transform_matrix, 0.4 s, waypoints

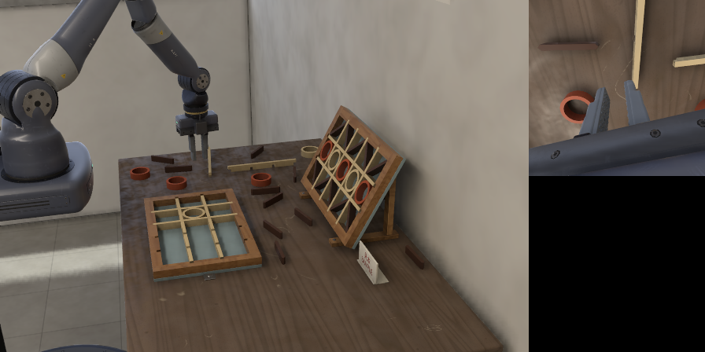R 464 242 67, 0 0 -100, 99 16 0, 22. Base. Camera 283 -1470 755, 19 89 -41, 98 -22 -2
matrix: -0.163 0.987 -0.003 0.464 0.987 0.163 0.001 0.242 0.002 -0.003 -1.000 0.067; gripper: 0.022
base: 0.000 0.000 0.000

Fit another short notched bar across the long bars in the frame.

matrix: 0.143 0.990 0.004 0.487 0.990 -0.143 -0.001 0.259 0.000 0.004 -1.000 0.056; gripper: 0.023
